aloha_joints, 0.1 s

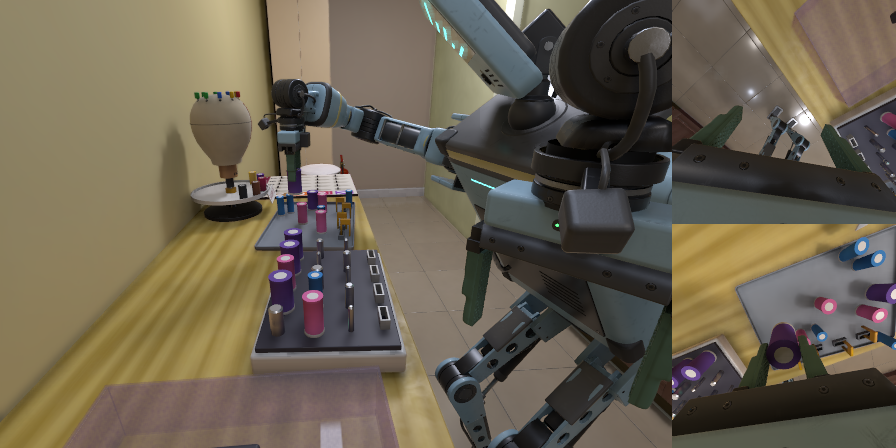R joints 139 66 -84 97 -82 109 -124, 496 -419 190, 1 -1 -100, -40 -91 1, 39. L joints 19 125 31 119 126 -85 70, 404 331 220, 0 0 -100, 47 -88 0, 110. Torso joints 313. Base. Camera 619 498 414, -23 -90 -38, -97 26 -2
[0.327, 2.187, 0.548, 2.070, 2.196, -1.476, 1.213, 1.00, 2.424, 1.157, -1.472, 1.686, -1.431, 1.902, -2.170, 0.36, 0.313, 0.000, 0.000, 0.000]

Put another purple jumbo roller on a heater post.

[0.327, 2.186, 0.548, 2.071, 2.195, -1.475, 1.213, 1.00, 2.401, 1.072, -1.447, 1.747, -1.394, 1.884, -2.050, 0.33, 0.313, 0.000, 0.000, 0.000]
